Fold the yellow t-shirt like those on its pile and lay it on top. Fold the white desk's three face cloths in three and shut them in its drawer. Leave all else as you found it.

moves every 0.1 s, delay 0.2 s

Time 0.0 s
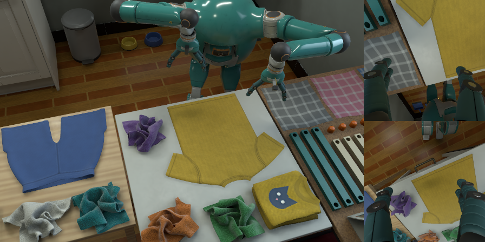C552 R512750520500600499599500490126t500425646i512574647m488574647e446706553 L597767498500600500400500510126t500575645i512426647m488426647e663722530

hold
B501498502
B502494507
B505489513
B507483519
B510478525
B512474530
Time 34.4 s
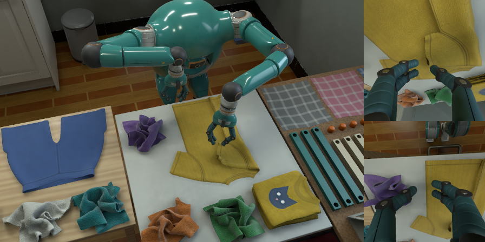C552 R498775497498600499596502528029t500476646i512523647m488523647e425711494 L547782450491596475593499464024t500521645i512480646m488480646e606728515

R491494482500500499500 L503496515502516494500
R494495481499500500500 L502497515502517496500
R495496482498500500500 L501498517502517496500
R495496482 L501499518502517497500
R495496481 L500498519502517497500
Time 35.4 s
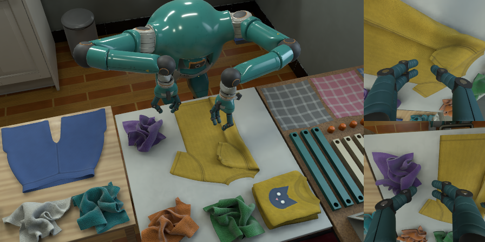C552 R492770477500600497596501528030t500476646i512523647m488523647e419715497 L548779468495599484554489416025t500521645i512479646m488480646e612725519

R496498481499500500500e502498499 L498498520502518497500
R497498481499500500500 L498499520502518497500
R497498481498500500500 L497500519502517497500
R497499482 L496500519502517497500
R497499483499500499500 L495499518502518496500e496494500
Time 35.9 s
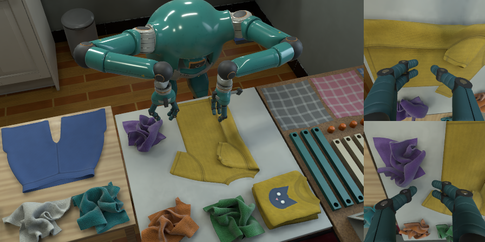C552 R490768466501600495596501528030t500476646i512523647m488523647e419715496 L547778479497599489522490403025t500521645i512479646m488480646e614724520

R497499482498500499500 L495499517502518496500
R497499482 L495499516502517497500
R498499483499500500500 L495499514502517497500
R499500484 L494500513501518498500
R499501484 L492500513501518499500
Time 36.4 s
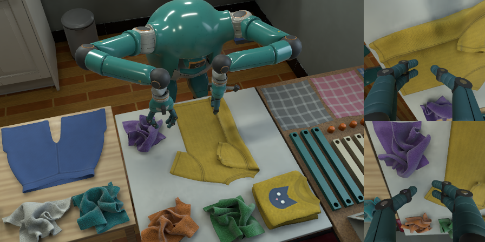C552 R489768456502600492596500528030t500476646i512523647m488523647e421716494 L543778489501600493485494401025t500521645i512479646m488480646e612723520

R501502483 L491501513501518499500
R504503482500500500500 L489502513502518499500
R507505482e513499492 L487502513502518500500
R508506482501500500500e515499491 L485502514501517500500
R510507482e517500490 L484503514501517500500
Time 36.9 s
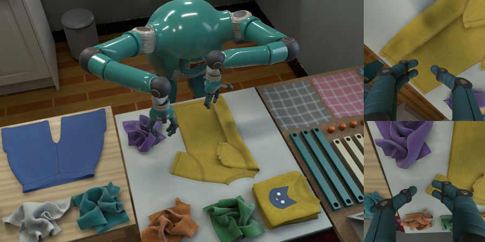C552 R490769447502600493596500528030t500476646i512523647m488523647e424717491 L538778496501600495455496411025t500521645i512479646m488480646e610723518

R511509483501500501500e518503489 L483504513501518500500
R511510483 L481505512502518500500
R512511483 L480505511502518500500
R512513484500500500500 L479506511501518500500
R512513485501500500500 L478507510501518501500
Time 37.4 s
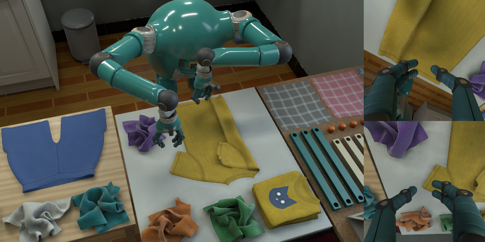C552 R496774438501600495596501528030t500476646i512523647m488523647e434718486 L529780503500600498428498431025t500521645i512479646m488480646e603725515

R512514487 L478507508501517501500
R511515489 L479508507501517500500
R509517490501500500500 L479511506501518500500
R508520491502500500500 L478514504501518500500
R507524493502500500500e513508494 L480517502500516500500
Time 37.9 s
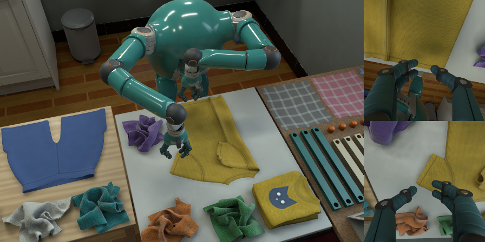C552 R503783430500600497596501528030t500476646i512523647m488523647e445723480 L515785507500600500407500463025t500521645i512479646m488480646e589730510

R505525495501500501500e510509495 L482519501500514500500
R504520497501500501500e507510496 L486517501500510500500
R503515498e505507497 L490513501500507501500
R502508499 L495507501500504501500
hold
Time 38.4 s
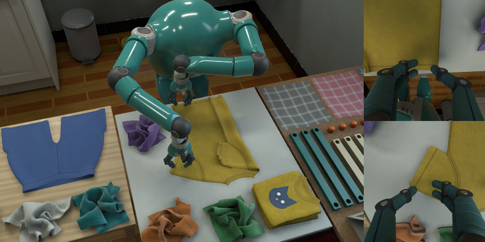C552 R505793428499600500596501528030t500476646i512523647m488523647e450728478 L507794508500600501401500484025t500521645i512479646m488480646e581735508

hold
hold
R499501499 L499501499
R498503499 L499502499
R498505499 L499504500
R498505499 L499505500
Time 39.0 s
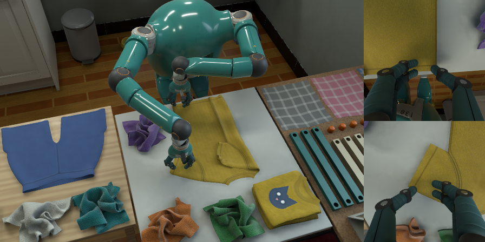C552 R505795427499600500596501528030t500476646i512523647m488523647e450729478 L506795508499600501401500486025t500521645i512479646m488480646e580736508

R498504499 L498505500
R497504499 L498505500
R498505499 L499505500
R499505500 L500504500
R500505500 L500504500
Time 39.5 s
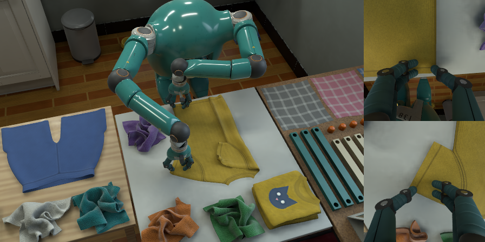C552 R504798427499600500596501528030t500476646i512523647m488523647e450730478 L505798507500600501401500486025t500521645i512479646m488480646e579737508

R500504500 L500504500
R500503500 L500503500
R500499500 L500500500
hold
Li500500501
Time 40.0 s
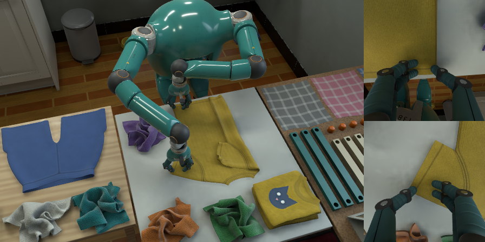C552 R504799427499600500596501528030t500476646i512523647m488523647e450731477 L505799507500600501401500486024t500521645i512480646m488480646e579738508

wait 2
Lm500499501
R500501500
R500502500 L499502500
R500503500 Lm500499500
R500504500 L500502500
R500504500 L501503500
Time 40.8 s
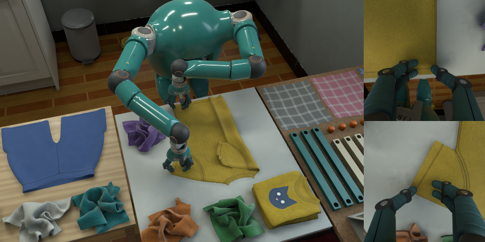C552 R504799427499600500596501528030t500476646i512523647m488523647e450731477 L505799507500600501401500486025t500522645i512480647m488480647e579738508

R501504500
R502504500t500503500i500498500m500498500 L502503500t500497499i500502499m500502499
R503504501t500509497i500494498m500494498 L503503500t500492497i500506498m500506498
R503504501t500518493i500488496m500488496 L503502500t500484494i500511496m500511496
R503503501t500525489i500481493m500481493 L503502500t500478490i500517494m500517494
R502502500t500522489i500482493m500481493 L502502500t500478489i500519493m500518493
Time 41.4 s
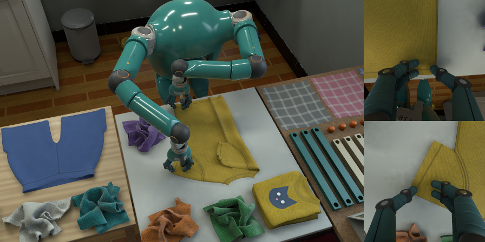C552 R505800427499600499596501528024t500479645i512520646m488520646e450731477 L506799508500600500401500486019t500519644i512482645m488482645e580738508

R502502500t500512495i500488496m500487496 L502501500t500486493
R503502501t500507498i500492498m500492498 L503502500t500487494i500511496m500512496
R503502501t500505499i500494499m500494499 L503503500t500488495i500510497
R503503501t500507498i500493498m500493498 L503503501t500485492i500513495m500515494
R503503501i500493498 L503504501
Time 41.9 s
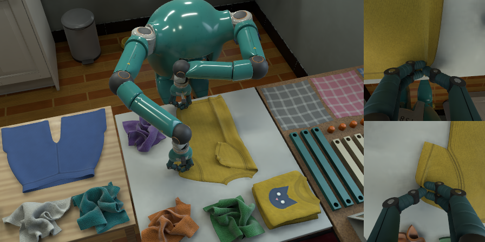C552 R506801428499600500596501528000t500496639i512507642m488507642e451732477 L507800508499600501401499486000t500505640i512494642m488492643e581739508

R503503501t500511495i500490496m500490496 L504504500t500483490i500514493m500516493
R503504501t500511495 L504503500t500482490
R503504500t500516492i500486494m500486494 L504503500i500514493m500516493
R503504500t500517490i500485493m500485493
R502504501t500518490
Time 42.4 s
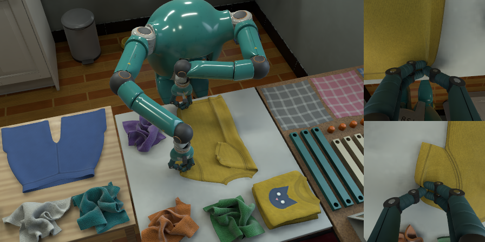C552 R508801428499600499596501528000t500496640i512507643m488506643e452732477 L508800508499600500401499486000t500505641i512496643m488493644e583739508

R502503501i500484493m500484493 Lt500481489i500514493m500517492
hold
R501504500t500518489m500484492
R500504500t500519489i500484492m500484492
hold
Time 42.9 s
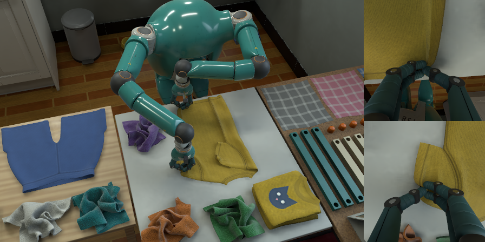C552 R508800428499600499596501528000t500496641i512506644m488506644e452732477 L508800508499600501401499486000t500505641i512496643m488493644e583739508

hold
hold
Ri500483492 L501503500
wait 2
R501500500 L501502500500500500500i500515493
R502495501t500520488m500483491 L501501500499499501500
R504489501499500501500i500483491 L502499500499499502500
R505483501497500501500 L502496501499499503500t500480488i500515492
R507480502497500502500 L501494501499498504500m500518491
R509479503497500502500 L501493500499498505500
R511480504497500502500 L502494500499498506500
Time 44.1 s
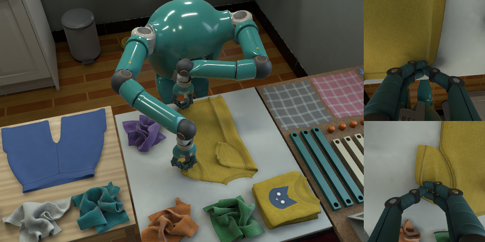C552 R510796429499600498596502528000t500496641i512506644m488506644e453730477 L509799508496600499401496485000t500505641i512497643m488493644e585738508

R513482504497500502500 L503494501498498506500
R515483504496500503500 L503494501498498506500
R517483504495500503500e514485503 L504495501499498506500
R519485505495500503500e516488502 L505495501499499506500
R521487506495500503500e517491502 L505496501499499506500
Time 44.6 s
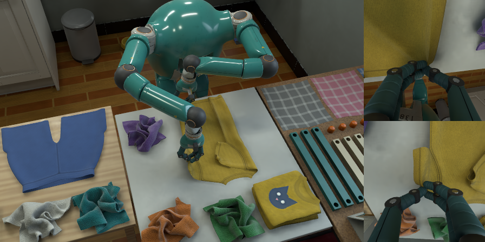C552 R517784431494599490596509527000t500496641i512506644m488506644e459722478 L510795508485599495403484481000t500504641i512497643m488493644e594739510

R522492506495500503500 L505497501499498507500
R521494505494500504500 L505497502499497508500
R522495506494500504500 L505498502499497508500
R524497507494500504500 L505499501499497508500
R524498506494500504500 L506499501500497508500
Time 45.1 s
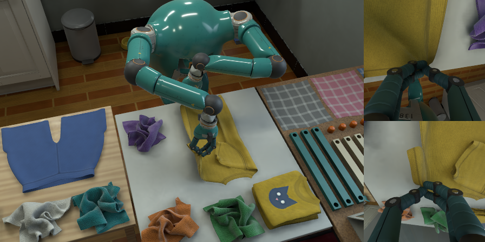C552 R528779434488597479595517526000t500496641i512506644m488506644e469718480 L512793509472596492407471478000t500504641i512497643m488493644e604742512

R524499506494500504500 L506499501500497508500
R523501506495500504500e526497505 L506500501499498507500
R522503506496500503500e526498505 L506501502499498506500
R522506506496500502500 L506501502499498506500
R522509506496500502500 L506502502499499506500
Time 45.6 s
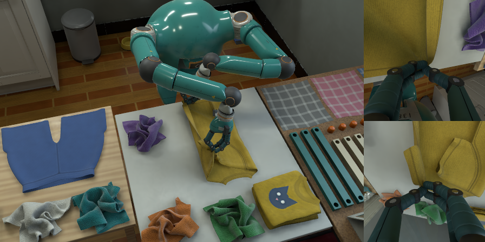C552 R541778438481593469593527524000t500496641i512506644m488506644e483717482 L515792510459591488413458475000t500504641i512497643m488493644e614746517

R522511506496500502500 L505502501499499506500
R521512506496500502500 L505502501500499506500
R520513505497500502500 L505502501500499506500
R518513504497500502500 L505503501500499505500
R517515505496500501500 L504504501500499505500
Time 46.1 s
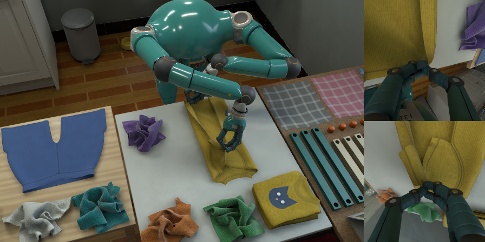C552 R553783441478590463592532521000t500496641i512506644m488506644e496722485 L518793511450585486419448473000t500504641i512497643m488493644e622751522

R517516505496500501500 L504504501499499505500
R515515504497500501500 L504504501499499504500
R513514503497499501500 L503504501500499503500
R509512502 L502504500500499503500
R506509502498500501500e510503505 L501503500500499502500
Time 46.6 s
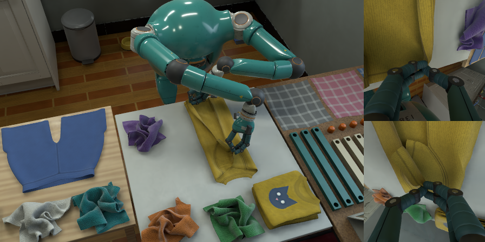C552 R561791444476587458592535519000t500496641i512506644m488506644e504726488 L520795511443581484424441473000t500504641i512498643m488493644e627755526

R503504501 Le502498501
R501500500500500500500
hold
hold
hold
